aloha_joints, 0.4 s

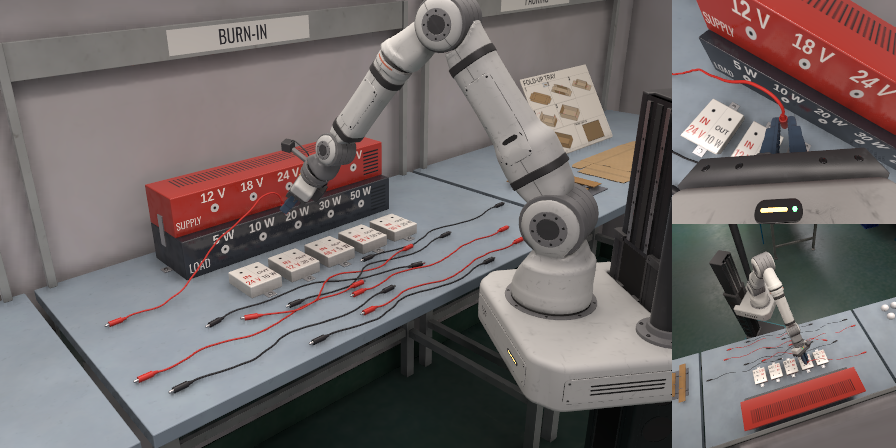R joints 41 29 113 15 -6 -36, 537 -420 153, 50 -47 -73, -42 -87 26, 11. Torso joints 484. Base. Camera 548 1020 708, -8 -92 -39, -99 10 -4
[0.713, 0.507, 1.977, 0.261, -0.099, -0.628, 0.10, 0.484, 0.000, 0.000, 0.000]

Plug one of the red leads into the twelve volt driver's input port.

[0.568, 0.573, 2.042, 0.727, -0.405, -0.484, 0.05, 0.484, 0.000, 0.000, 0.000]
